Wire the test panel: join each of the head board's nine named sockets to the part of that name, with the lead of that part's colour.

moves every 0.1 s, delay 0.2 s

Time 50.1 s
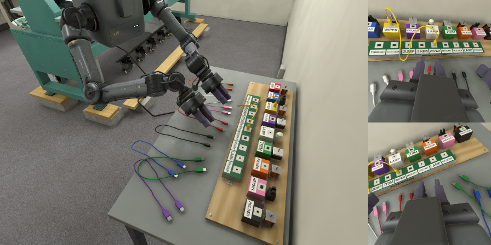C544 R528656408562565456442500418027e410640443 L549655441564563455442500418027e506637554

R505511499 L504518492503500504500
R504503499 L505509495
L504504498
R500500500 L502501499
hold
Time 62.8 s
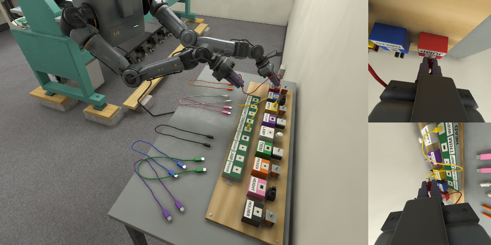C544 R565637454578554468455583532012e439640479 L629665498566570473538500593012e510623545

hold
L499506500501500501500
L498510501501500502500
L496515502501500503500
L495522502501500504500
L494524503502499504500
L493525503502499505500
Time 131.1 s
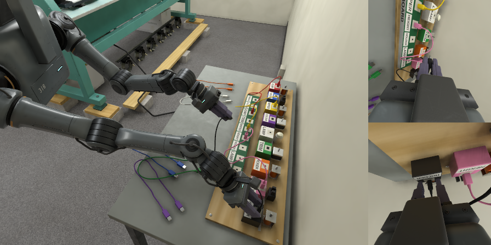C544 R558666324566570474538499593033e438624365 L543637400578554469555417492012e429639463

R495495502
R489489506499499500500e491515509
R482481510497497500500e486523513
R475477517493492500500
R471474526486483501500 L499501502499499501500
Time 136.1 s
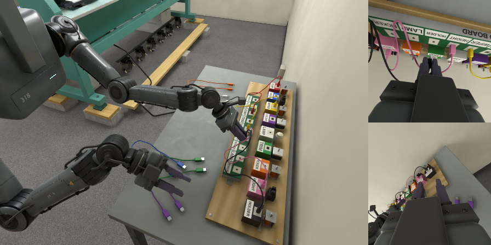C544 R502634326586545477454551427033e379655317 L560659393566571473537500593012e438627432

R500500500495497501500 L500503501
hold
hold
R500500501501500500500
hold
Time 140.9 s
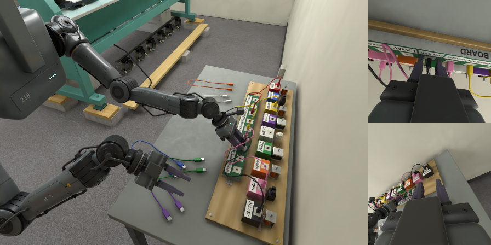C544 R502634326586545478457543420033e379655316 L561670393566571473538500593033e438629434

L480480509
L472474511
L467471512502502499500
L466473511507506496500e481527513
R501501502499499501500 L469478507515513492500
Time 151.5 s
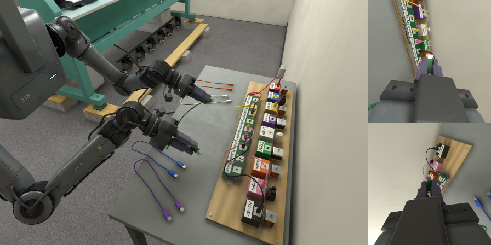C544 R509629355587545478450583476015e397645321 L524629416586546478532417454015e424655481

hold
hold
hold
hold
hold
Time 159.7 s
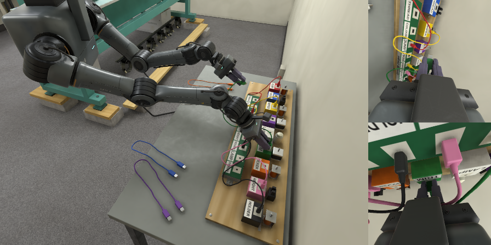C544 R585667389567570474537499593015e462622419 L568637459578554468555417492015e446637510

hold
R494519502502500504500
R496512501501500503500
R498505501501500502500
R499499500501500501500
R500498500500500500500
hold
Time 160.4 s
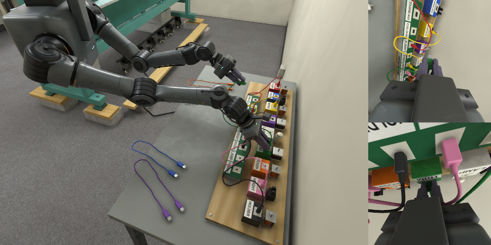C544 R585667389566570474537500593015e462621419 L568637460578554468555417492015e446637510

hold
hold
R500498500500500500518
hold
hold
hold
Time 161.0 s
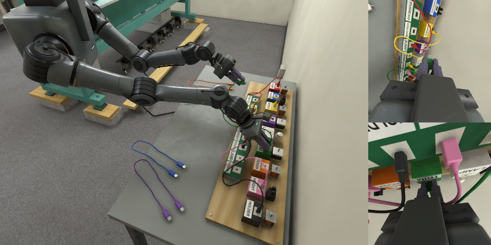C544 R585667389566570474537499593020e463621419 L567637460578554468555417492015e446637510

R499502501
hold
hold
R500502500
hold
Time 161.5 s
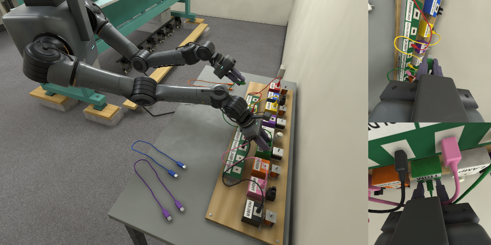C544 R585666389566570474537499593033e462621419 L568637460578554468555417492015e446637510

hold
R498499501
R494495502
R488489505499499500500
R481481509498497500500
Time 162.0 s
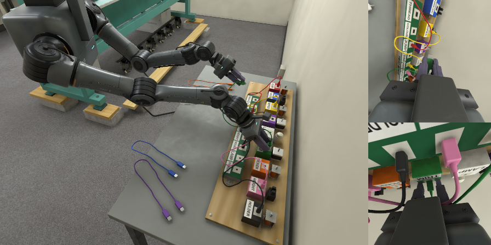C544 R584666390566570474537499593033e461623420 L568637460578554468555417492015e446637510

R474476516493490500500e478532515 L500500501
R469473522485481500500 L500500502500499500500
R465473529477473500500 L499502506499496502500
R463473535471465499500 L498503511497492504500
R462474538466462498500e459542485 L497503516496488506500
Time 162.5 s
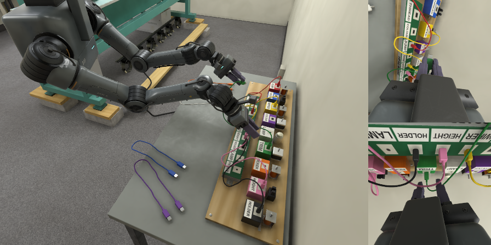C544 R569652400573565478511521597033e447641428 L568637461578555470556417494015e446637510

R461473538464462497500e460537477 L496504521496485508500
R463475537465464495500e463530478 L496504523495483509500
R467477535467468494500 L497504524494482509500
R473481529473474494500 L497504524494482508500
R482487519482483495500 L496503521494484507500
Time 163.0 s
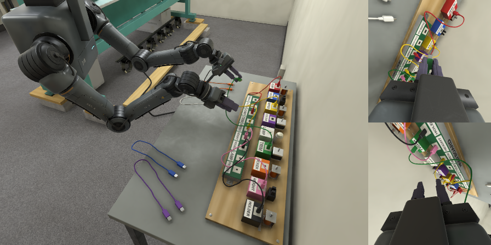C544 R548638420587550496460575553033e427659417 L566640472575564486566427519015e447637512

R491493510490491497500 L497502517496487505500
R497497504496496499500 L499502511497491503500
L500501506498495502500
hold
hold
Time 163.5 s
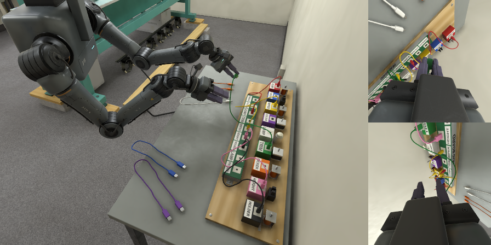C544 R542634426589545502456584531033e422662415 L564641480571570497565435539015e448636514

hold
L500500500
B499497495
B498491482
B495482465
B492475450
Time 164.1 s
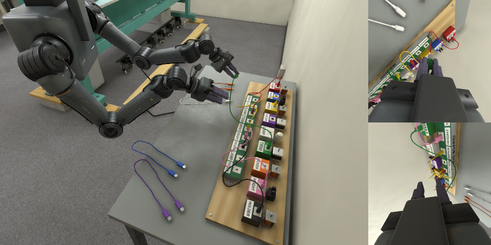C544 R541634421589545501457584533033e420662413 L564641476571570495566435537015e449636511

B491471442
B491470441
B492473447
L500500502 B494480460
B497489477
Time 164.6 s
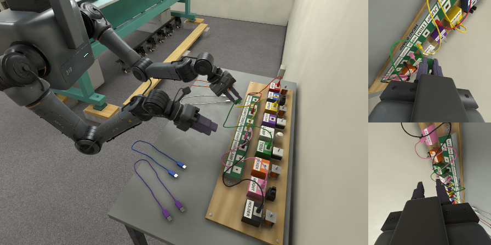C544 R522634371587545482464584540033e402662390 L555641419569570481573435523015e451635479

hold
hold
hold
hold
hold
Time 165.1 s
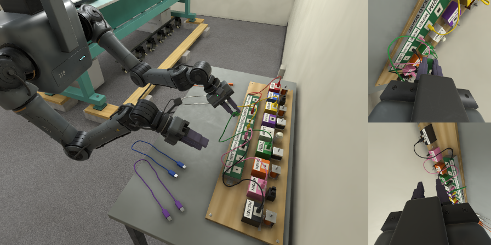C544 R517634364587545479466584542033e398662386 L553641411568570478574435520015e450636474

hold
hold
hold
hold
R500500500496498501500 L503502503496496501500
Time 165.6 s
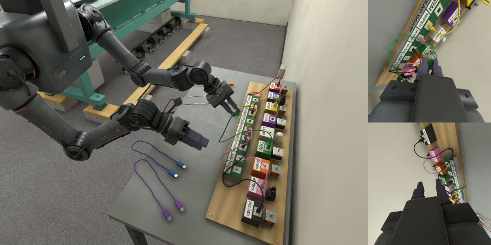C544 R517634363586545478466584542033e398662386 L553641410568570478574435520015e450636474

R500500500491495502500 L508504508491492503500
R500500500485492504500 L515506514484485506500
R500500500479489506500 L522509520478479508500
R500500500474486507500 L526511524473474509500e500493491
R500500500471484507500 L528511526471472510500e504491495
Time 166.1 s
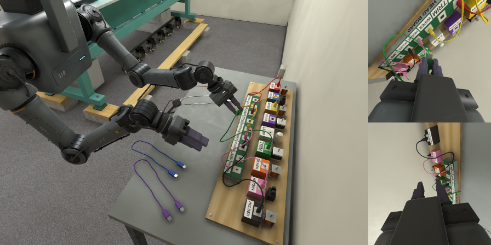C544 R517634363586546478457589517033e397662379 L559644416567571476571450550015e449634470

R500500501470484507500 L528513527472473511500e507488495
R501499500470484507500 L525515524476476510500
R501499499471484508500 L521519519483483507500
R500500500471485508500 L517522515489489504500
R499501501473486507500 L511523512
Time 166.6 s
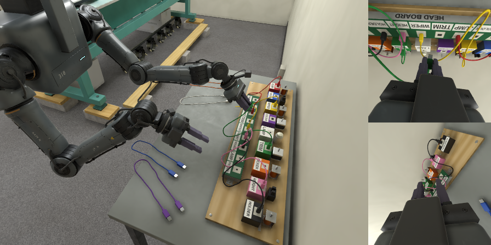C544 R517634363586545478450573454033e395660365 L574652429565571473542496591015e453628468

R499500500477487506500e498492481 L506520507499499500500
R500500500483490504500 L503514503
R500500500489494503500 L502506501
L500502501
R501499501499499500500 L500500501
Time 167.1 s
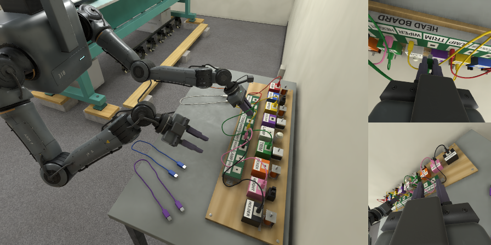C544 R517634363586545478457543421033e394656354 L577661433566570473538501593015e454627469

hold
hold
hold
L500504500
L499508501
L499512501500499500500
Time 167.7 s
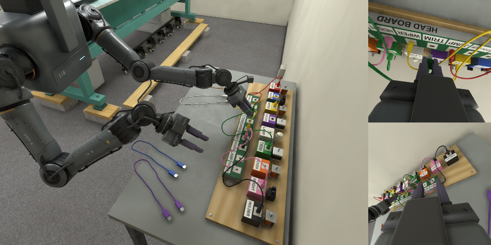C544 R517634363587545479458543420033e395655354 L577662433566570473538500592015e454627469

L499514501500499499500
L499513501
L500510500
L500508500
R500500500 L499507500
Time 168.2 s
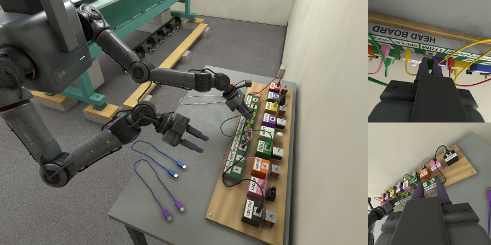C544 R517634363587545479458543420033e395655354 L577668434566570473537500593015e453629470

L499506500
hold
hold
hold
L499506501
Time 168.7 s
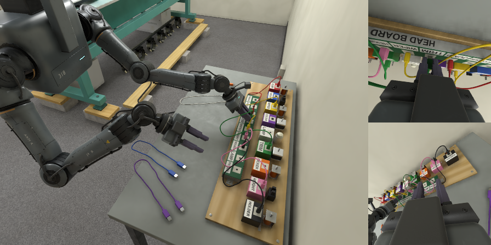C544 R517634363587545479458543420033e394656354 L577669433567569473537500593015e453629470

L498510501501500502500
L496516501501500503500
L495523501501500504500
L494526502502500505500
L493525502
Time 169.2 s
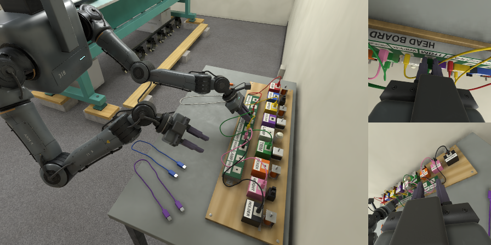C544 R518634363587545479458543420033e394655354 L577671434567570473537500593015e453629470

L493526502
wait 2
L494519501501500503500
L496512501501500502500e502501504
L498505500500500501500e502501504
L499499500500500500500e501499501
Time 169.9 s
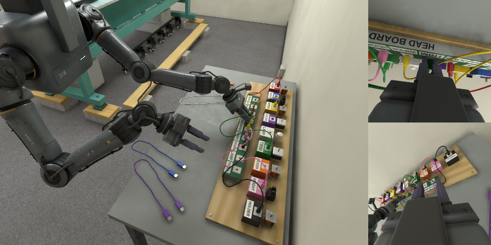C544 R518634363587545479458543420033e394656354 L577671433566570474537500593015e453629470

L499497500500500499500
hold
hold
L499497499500500500518
hold
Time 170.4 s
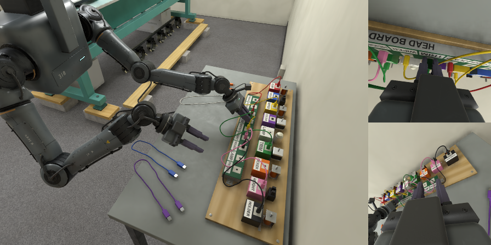C544 R517634363587545479458543420033e395656355 L577671433566570474537500593015e454629470

L499498500
hold
hold
hold
hold
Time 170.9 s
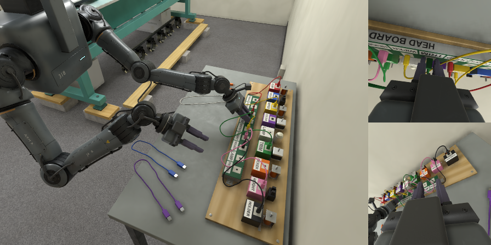C544 R517634363587545479458543420033e395656354 L577670433566570474537500593033e453629470

L501500500
L501501500
hold
L499501500
L496497502
L492493503
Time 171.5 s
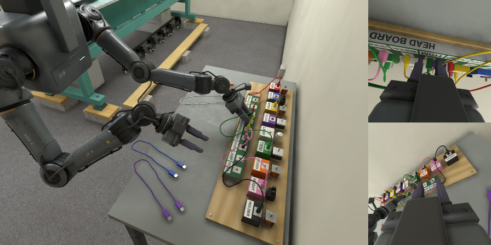C544 R517634363587545479458543420033e395656354 L577671433566570474537500593033e453629470

L485485506
L478478509
L471474511
L468472514502502499500e478525505
R502501505499499501500 L470475517508508496500
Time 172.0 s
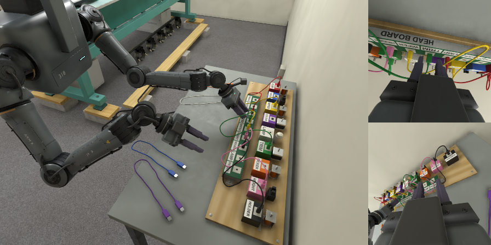C544 R517634363587545479458543420033e395656355 L569663437566570474537500593033e444638468

R504502512498498501500 L475481520515514493500
R509503522497495501500 L483487521523522489500
R513506532495493502500 L489492522530529486500
R516507541494491503500 L493495523535532484500
R518507545493490503500 L494496523537532484500
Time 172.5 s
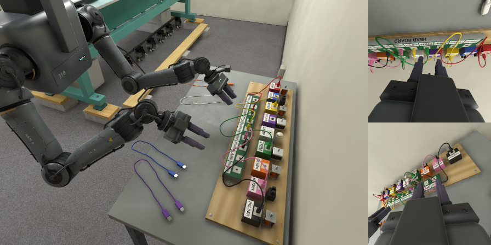C544 R520635370587546482462539416033e399654355 L555652447569568475558469575033e437651480

R518507548492489503500 L494497523537532484500e497513537
R518507547492489503500 L495496523537532484500
R518508547493489503500 L495496524538531485500
R518507547493489503500 L495496523539530485500
R518507547492489502500e523487516 L495496523540529486500
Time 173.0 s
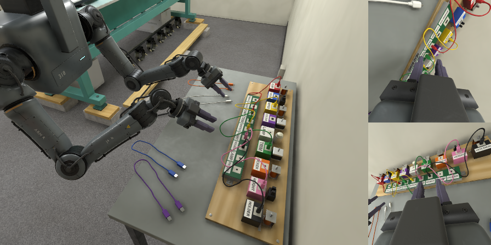C544 R530639396587549492477524406033e411649361 L551649460575563478563423491033e435658501

R517507547492489502500e522486517 L494497523540528486500
R517508546493489502500e521487521 L494496523540528487500
R517508546493489502500 L494496523540528488500
R516507543493490501500 L495497521538525489500
R514505538494491501500 L496498518534522490500e506482547
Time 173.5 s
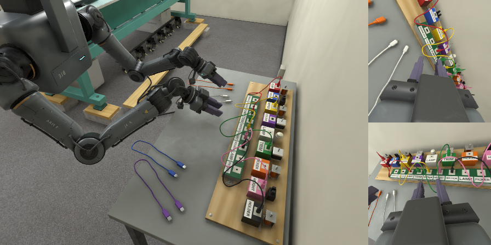C544 R540644422585552502497509400033e424641372 L548647473580558483515453413033e436656525

R510504527496493501500 L497498513525516493500
R506502516498496501500 L498499509515509496500
R502501506499498500500 L499499502507504498500
hold
R500500499
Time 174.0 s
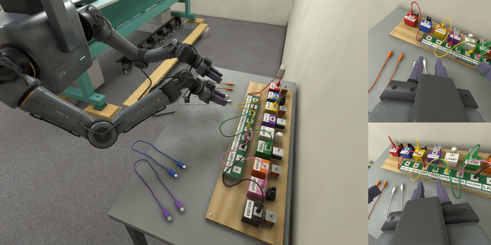C544 R546646438584554508510500400033e429637380 L546646481583554485482500402033e438649541

hold
hold
hold
B501504500
B502515500
